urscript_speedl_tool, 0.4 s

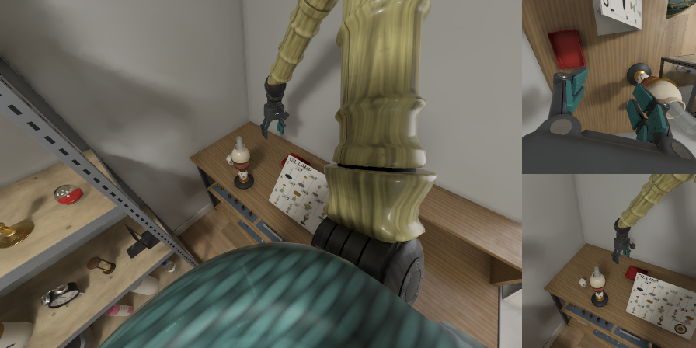R 60 534 731, 1 100 1, -91 1 -41, 76. Base. Head -39 50. Camera 880, 0 76 65, 100 0 0

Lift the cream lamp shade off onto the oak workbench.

speedl(in_tool([-0.027, 0.210, -0.081, -0.02, 0.00, 0.31]), a=5)
rq_move(82)
set_base([0.000, 0.000, 0.000])
set_head([0.00, 0.00])
